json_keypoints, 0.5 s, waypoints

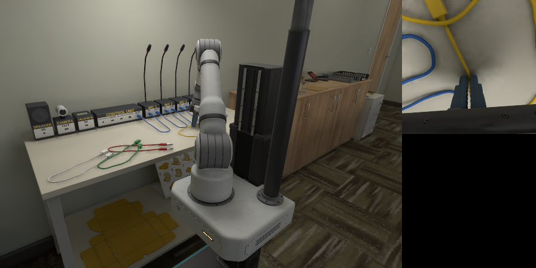R -258 -505 820, 16 -6 -99, 31 95 -1, 4. Base. Camera 544 503 1301, -60 -70 -38, -77 64 3
{"arm": {"points": [-277.1, -497.0, 938.6, -262.2, -516.0, 820.4, -254.7, -493.2, 820.1]}, "base": [0.0, 0.0, 0.000]}

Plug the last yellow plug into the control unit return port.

{"arm": {"points": [-244.2, -495.7, 937.7, -226.1, -511.0, 819.6, -221.6, -491.5, 819.5]}, "base": [0.1, 0.0, 0.000]}
